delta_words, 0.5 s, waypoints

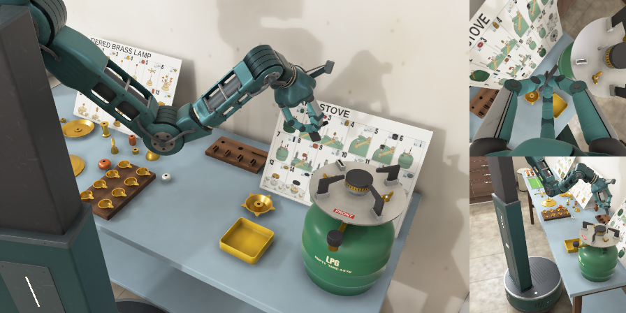R 188 602 913, 47 88 2, -30 18 -94, 2, tips 0 -13 153, 7 4 152, -7 4 151. Base. Camera 928, 0 61 80, 100 0 0

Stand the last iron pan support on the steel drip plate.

R right 42 up 20 near 66 tipaway 10 cw 34 tipleft 13 close 2t501514493i493490494m505489495 B500500500
